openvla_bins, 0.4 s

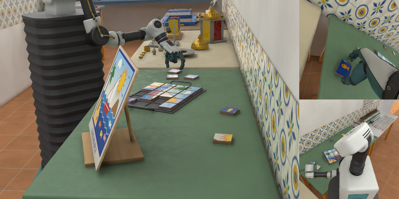R 128 -171 2155, 4 95 31, 82 15 -56, 65, tips 15 7 124, 24 86 126, 6 87 126, -10 40 66, -22 39 59. Base. Camera 1341, -4 -95 -31

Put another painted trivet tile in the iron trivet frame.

128 140 132 128 128 128 172 128 128 128 128 128 128 128 128 128 128 128 128 128 128 128 128 128 128
